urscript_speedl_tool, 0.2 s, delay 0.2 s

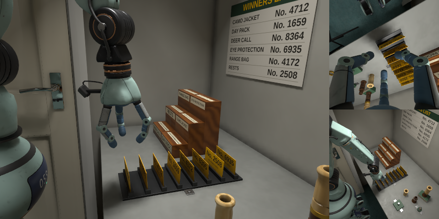R -94 201 503, 6 100 7, 64 -9 76, 55, tips 0 -35 147, 31 18 147, -31 18 147. Base. Camera 364, 0 25 97, 100 -2 0

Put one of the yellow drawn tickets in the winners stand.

speedl(in_tool([0.037, 0.028, 0.082, 0.10, -0.03, 0.69]), a=5)
rq_move(209)
set_thumb([0.000, 0.007, -0.002])
set_index([-0.012, -0.007, 0.000])
set_middle([0.012, -0.007, 0.000])
set_base([0.000, 0.000, 0.00])
